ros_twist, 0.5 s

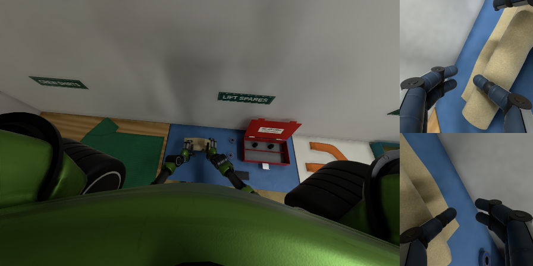R 414 -34 85, 89 16 -43, 45 -39 80, 27, tips 0 -23 145, 12 21 146, -12 21 146. L 390 100 68, 88 -23 -42, -48 -35 -80, 23, tips 0 19 144, 12 -21 147, -12 -21 146. Base. Camera 89 6 1014, 39 4 -92, 10 -100 0

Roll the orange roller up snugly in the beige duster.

right_twist: {linear: {x: -0.035, y: 0.001, z: -0.036}, angular: {x: 0.00, y: 0.00, z: 0.00}}
right_gripper: {position: 0.027}
right_thumb: {thumb_x: 0.000, thumb_y: 0.000, thumb_z: 0.000}
right_index: {index_x: 0.000, index_y: 0.000, index_z: 0.000}
right_middle: {middle_x: 0.000, middle_y: 0.000, middle_z: 0.000}
left_twist: {linear: {x: -0.001, y: 0.000, z: 0.000}, angular: {x: 0.00, y: 0.00, z: 0.00}}
left_gripper: {position: 0.030}
left_thumb: {thumb_x: 0.000, thumb_y: 0.008, thumb_z: 0.003}
left_index: {index_x: 0.000, index_y: 0.000, index_z: 0.000}
left_middle: {middle_x: 0.000, middle_y: 0.000, middle_z: 0.000}
cmd_vel: {linear: {x: 0.000, y: 0.000}, angular: {z: 0.000}}
